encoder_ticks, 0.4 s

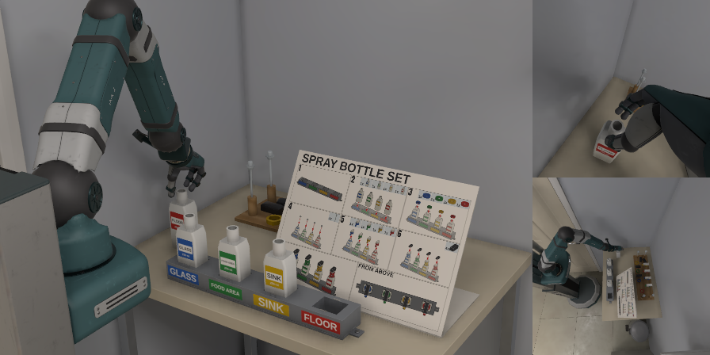R joints -23 43 106 -12 36, 615 274 157, 3 39 -92, 100 -8 0, 42, tips 15 18 124, 24 75 125, 7 75 125. Torso joints 743. Base. Camera -677 -945 889, 74 56 -38, 59 -81 -4
1783,2539,3254,1916,2453,42,15,18,124,24,75,125,7,75,125,743,0,0,2048

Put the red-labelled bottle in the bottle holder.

1783,2562,3250,1892,2451,37,15,23,124,24,71,126,7,70,125,743,0,0,2048
